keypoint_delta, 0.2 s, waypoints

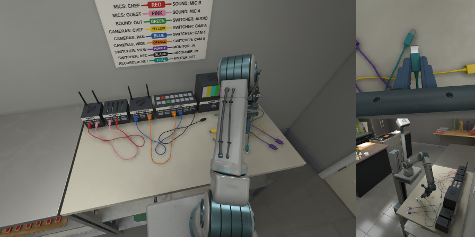R 349 644 511, 6 86 -51, -99 0 -13, 14. Base. Camera 737, 0 74 67, 100 0 0

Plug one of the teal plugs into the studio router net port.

R497491511517500512547500506 B500500500
